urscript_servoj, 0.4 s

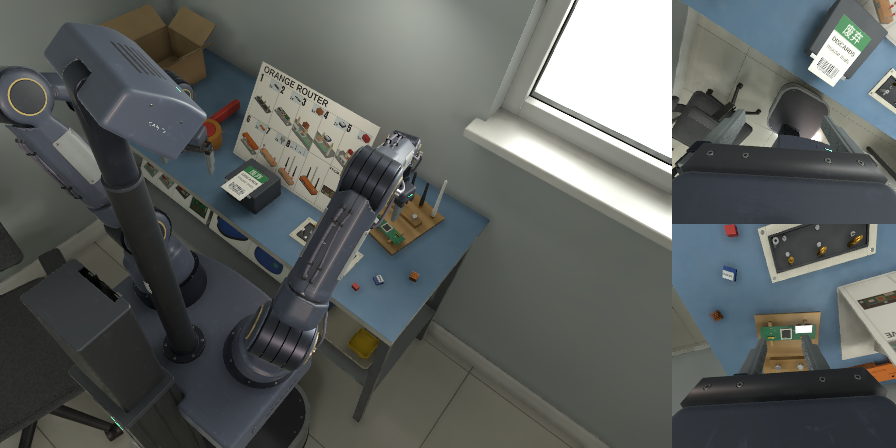R joints -19 46 -15 78 -11 61 26, 555 -145 126, 0 -1 -100, 20 98 -1, 50. L joints -8 -11 -13 125 -25 65 29, 282 296 211, 0 0 -100, 40 -92 0, 110. Torso joints 486. Base. Camera -245 -464 1119, 53 31 -79, 59 -80 8
servoj([-0.3315, 0.8071, -0.2629, 1.3558, -0.1894, 1.0594, 0.4461]) # right
rq_move(140) # right
servoj([-0.1436, -0.1853, -0.2341, 2.1884, -0.4310, 1.1374, 0.5108]) # left
rq_move(0) # left
set_torso([0.486])
set_base([0.000, 0.000, 0.0000])

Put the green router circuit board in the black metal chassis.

servoj([-0.3406, 0.9659, -0.2533, 1.2360, -0.1640, 1.0255, 0.5157]) # right
servoj([-0.1381, -0.1948, -0.2394, 2.1917, -0.4375, 1.1398, 0.5047]) # left
set_base([0.000, 0.000, 0.0001])
